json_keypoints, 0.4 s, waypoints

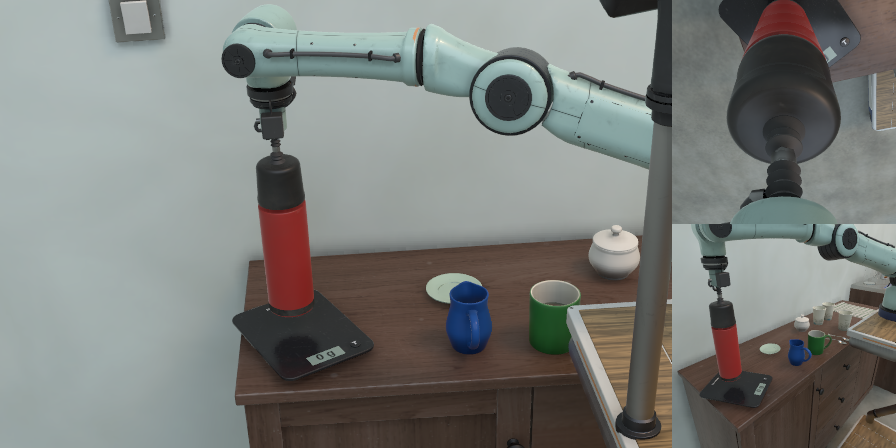R 582 638 324, 0 0 -100, 0 -100 0, 0. Camera -799 542 947, 88 1 -47, -2 -100 -6
{"arm": {"points": [582.5, 638.3, 444.4, 582.1, 648.0, 324.4, 582.1, 628.0, 324.5]}}

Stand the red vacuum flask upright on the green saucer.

{"arm": {"points": [630.8, 502.8, 457.9, 630.4, 512.6, 337.9, 630.4, 492.6, 337.9]}}
